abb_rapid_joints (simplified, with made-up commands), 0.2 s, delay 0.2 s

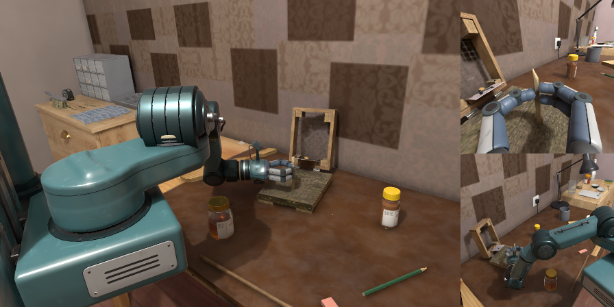R joints -14 -48 101 54 -89 91 -115, 560 232 93, 87 -50 1, -50 -87 0, 3, tips 0 -9 108, 10 7 109, -10 8 109. Torso joints 648. Camera 77 -469 515, 35 85 -40, 91 -41 -8
MoveAbsJ [-13.6,-48.1,100.6,54.4,-88.8,90.9,-114.9], v10, fine, tool0;
g_MoveTo 2.7;
Set_thumb [0.0,-9.4,108.2];
Set_index [9.7,7.5,108.5];
Set_middle [-9.7,7.8,108.8];
Set_torso [647.8];

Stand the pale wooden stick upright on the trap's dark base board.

MoveAbsJ [-13.7,-48.0,100.8,54.2,-88.9,90.8,-114.9], v10, fine, tool0;
g_MoveTo 10.7;
Set_thumb [0.0,-14.2,107.7];
Set_index [9.7,12.0,108.0];
Set_middle [-9.7,12.5,108.3];
